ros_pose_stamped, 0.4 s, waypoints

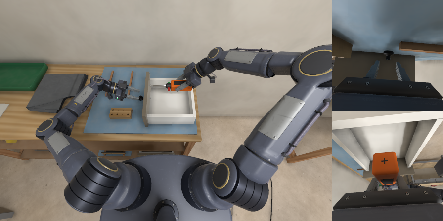R 508 -56 192, -1 69 -73, -100 -1 1, 42. L 551 176 54, 0 -90 -44, 100 0 0, 46. Base. Head 0 60. Camera 41 1 746, 50 0 -87, 0 -100 0
right_pose: {position: {x: 0.5081, y: -0.0564, z: 0.1918}, orientation: {x: -0.659, y: 0.656, z: 0.264, w: 0.258}}
right_gripper: {position: 0.0417}
left_pose: {position: {x: 0.5511, y: 0.1761, z: 0.0537}, orientation: {x: 0.601, y: 0.597, z: -0.375, w: 0.375}}
left_gripper: {position: 0.0464}
base: {forward: 0.0000, left: 0.0000, turn_left: 0.000}
head: {pan: 0.002, tilt: 1.045}

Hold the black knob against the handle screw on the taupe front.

right_pose: {position: {x: 0.5083, y: -0.0585, z: 0.1918}, orientation: {x: -0.659, y: 0.656, z: 0.264, w: 0.258}}
right_gripper: {position: 0.0317}
left_pose: {position: {x: 0.5512, y: 0.1746, z: 0.0540}, orientation: {x: 0.601, y: 0.598, z: -0.375, w: 0.375}}
base: {forward: 0.0000, left: -0.0002, turn_left: 0.000}
